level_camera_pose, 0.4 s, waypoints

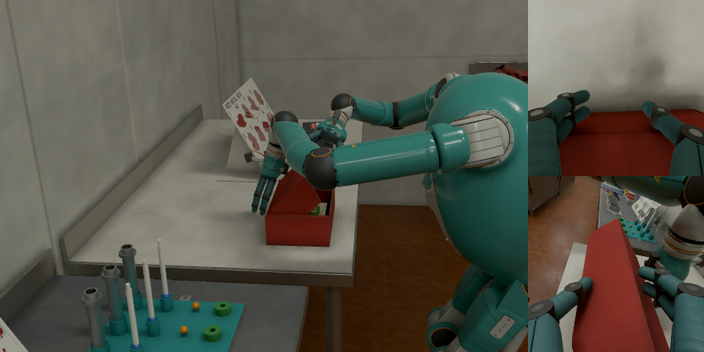R 127 570 1625, -37 43 -82, -91 -36 22, 60, tips 0 -39 145, 12 36 146, -12 41 146. L -35 675 1588, -29 96 4, 25 4 97, 68, tips 0 43 145, 12 -42 147, -12 -42 146. Base. Camera 1548, -2 35 94, 100 5 0
R532642656463543418409464522060t500500500i500500500m500500500 L491669647471596504525504597068t500500500i500500500m500500500 B500500500

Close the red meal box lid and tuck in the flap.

R528651658462543418411459519040t500504500i500496500m500494500
